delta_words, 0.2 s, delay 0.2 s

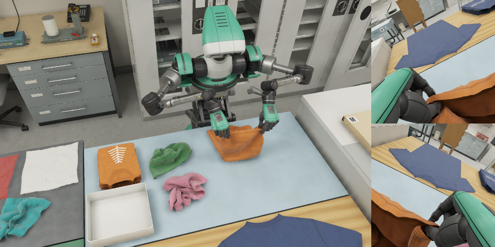R 191 1080 978, 27 96 -3, 22 -9 -97, 0, tips 16 38 123, 17 53 124, 7 45 63, -10 42 56, -22 42 51. L 359 1080 1010, -22 96 -15, -23 10 97, 0, tips 16 -39 123, 16 -54 124, 7 -45 62, -10 -43 56, -22 -42 51. Base. Camera 2077, 0 71 70, 100 1 0

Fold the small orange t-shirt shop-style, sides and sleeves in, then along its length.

R up 1 away 2 tipaway 0t504535482i507468481m500499501r500500500l500500500 L up 1 away 2 tipaway 0t501486495i503514494m500500501r500500500l501500501 B499500500
